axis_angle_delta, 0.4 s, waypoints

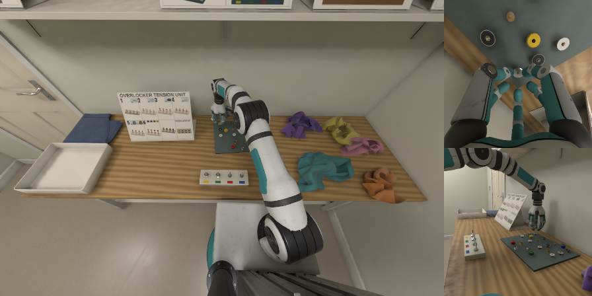R 740 241 60, 0 0 -100, -11 99 0, 35, tips 0 -26 147, 24 -8 147, 15 20 147, -15 21 146, -24 -8 146. Camera 15 192 782, 56 3 -83, 5 -100 0

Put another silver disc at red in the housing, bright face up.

position: 0.0 0.0 -3.6; rotation: 0.33 -0.94 -0.01 0.1; gripper: 3.5; index: 0.0 0.0 0.0; middle: 0.0 0.0 0.0; ring: 0.0 0.0 0.0; little: 0.0 0.0 0.0
